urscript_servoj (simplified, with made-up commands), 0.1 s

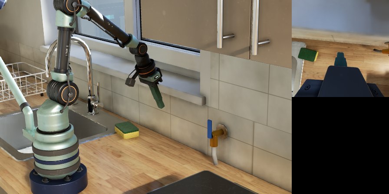R joints -3 4 125 29 2, 421 19 1076, 39 2 -92, 1 -100 -2, 0. Camera -580 -1264 1615, 56 77 -30, 80 -60 -3
servoj([-0.0448, 0.0671, 2.1807, 0.4979, 0.0392])
rq_move(255)

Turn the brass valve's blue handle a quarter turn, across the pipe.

servoj([0.0882, 0.0927, 2.1523, 0.5062, -0.0965])
